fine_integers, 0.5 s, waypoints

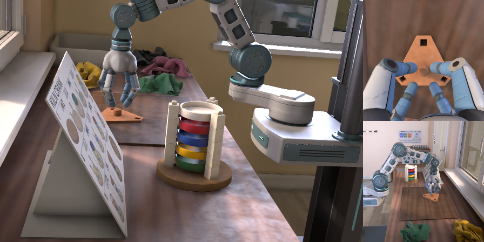R 606 -53 68, 0 0 -100, -84 55 0, 42, tips 0 -31 157, 31 0 157, 0 31 157, -30 0 157. Camera 650 1476 509, -15 -94 -31, -99 13 9
60605,-5264,6777,14915,-27623,22,4211,0,-3050,15735,3114,0,15735,0,3061,15737,-3033,0,15748

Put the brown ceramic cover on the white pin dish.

60598,-5145,3599,14915,-27624,24,2492,0,-2109,15738,2212,0,15743,0,2165,15745,-2133,0,15752
